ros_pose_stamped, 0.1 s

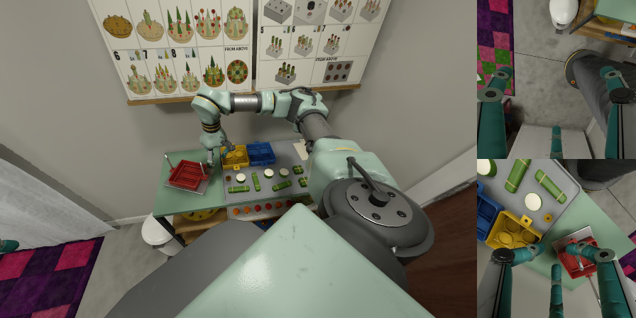R 477 -253 163, 3 -1 -100, 36 93 0, 37, tips 0 -29 145, 22 13 144, -22 13 144. L 369 288 336, 0 0 -100, 19 -98 0, 142, tips 0 82 147, 71 -41 147, -71 -41 147. Base. Head -39 48. Camera 87 -49 633, 52 -42 -74, -63 -78 0
right_pose: {position: {x: 0.4767, y: -0.2527, z: 0.1625}, orientation: {x: 0.184, y: 0.983, z: -0.004, w: 0.018}}
right_gripper: {position: 0.0371}
right_thumb: {thumb_x: 0.0000, thumb_y: -0.0286, thumb_z: 0.1449}
right_index: {index_x: 0.0220, index_y: 0.0127, index_z: 0.1443}
right_middle: {middle_x: -0.0223, middle_y: 0.0127, middle_z: 0.1441}
left_pose: {position: {x: 0.3691, y: 0.2881, z: 0.3361}, orientation: {x: 0.996, y: 0.095, z: -0.001, w: 0.002}}
left_gripper: {position: 0.1421}
left_thumb: {thumb_x: 0.0000, thumb_y: 0.0820, thumb_z: 0.1466}
left_index: {index_x: 0.0711, index_y: -0.0410, index_z: 0.1465}
left_middle: {middle_x: -0.0711, middle_y: -0.0410, middle_z: 0.1465}
base: {forward: 0.0000, left: 0.0000, turn_left: 0.000}
head: {pan: -0.684, tilt: 0.837}

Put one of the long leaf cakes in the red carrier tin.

right_pose: {position: {x: 0.4273, y: -0.2994, z: 0.1413}, orientation: {x: 0.115, y: 0.993, z: -0.009, w: 0.029}}
right_gripper: {position: 0.0356}
right_thumb: {thumb_x: 0.0000, thumb_y: -0.0306, thumb_z: 0.1459}
right_index: {index_x: 0.0270, index_y: 0.0157, index_z: 0.1462}
right_middle: {middle_x: -0.0273, middle_y: 0.0157, middle_z: 0.1461}
left_pose: {position: {x: 0.3689, y: 0.2875, z: 0.3363}, orientation: {x: 0.996, y: 0.095, z: -0.001, w: 0.001}}
base: {forward: -0.0001, left: 0.0000, turn_left: 0.000}
